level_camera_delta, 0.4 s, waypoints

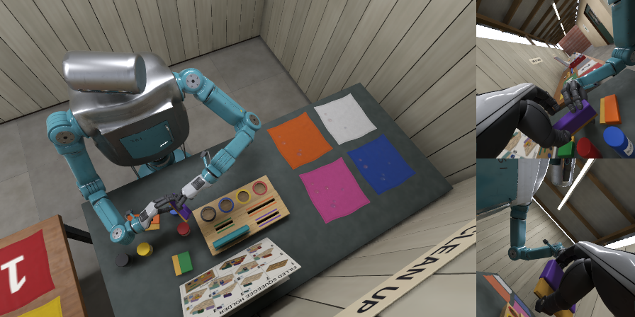R -202 1039 278, 82 38 43, 28 -92 28, 68, tips 15 2 124, 21 85 125, 4 86 125. L -145 990 271, -32 90 -29, 64 43 64, 44, tips 15 -17 125, 21 -76 126, 4 -76 125. Base. Camera 2016, 5 91 42, 100 -6 0

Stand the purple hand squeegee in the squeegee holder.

R500500500500500500485t501528498i500482498m500491499 L488532489500500500501t500501500i500500500m500500500 B500500500
